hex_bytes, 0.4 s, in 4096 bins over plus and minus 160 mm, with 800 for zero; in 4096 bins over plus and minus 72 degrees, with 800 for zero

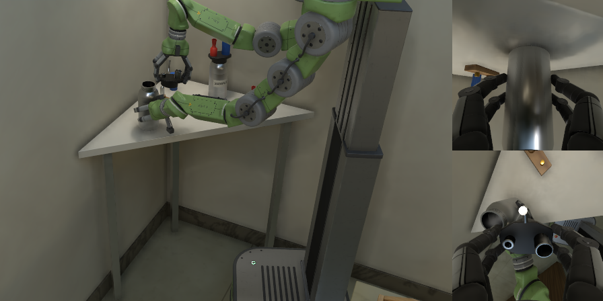R -139 912 1768, -11 99 -6, 97 13 22, 80, tips 19 -50 147, 18 46 147, -18 45 147, -18 -49 147. L -218 1057 1767, -49 53 69, -82 0 -58, 67, tips 19 43 147, 18 -40 146, -18 -40 146, -18 43 146. Base. Camera 1942, 3 57 82, 100 -6 0

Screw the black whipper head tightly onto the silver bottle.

73751582173B8287157BF8008008008008008008008008008008008008207E47E6800800800954800800800800800800800800800800800800800800800
